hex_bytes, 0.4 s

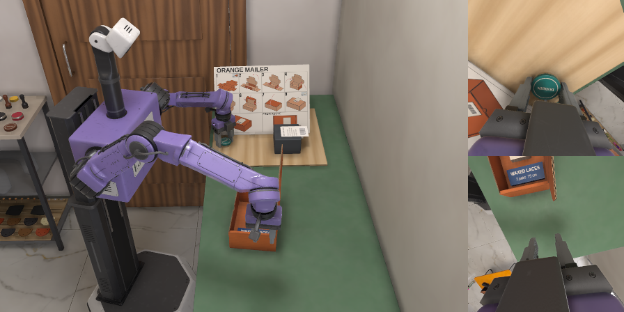R 54 993 927, 1 99 16, 99 1 -13, 37. L -78 1178 1667, 0 100 0, -80 0 -61, 55. Base. Camera 2000, -2 60 80, 100 3 0

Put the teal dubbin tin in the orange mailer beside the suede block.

8008008008008008009BB8007FD6D28008008007DD800800800
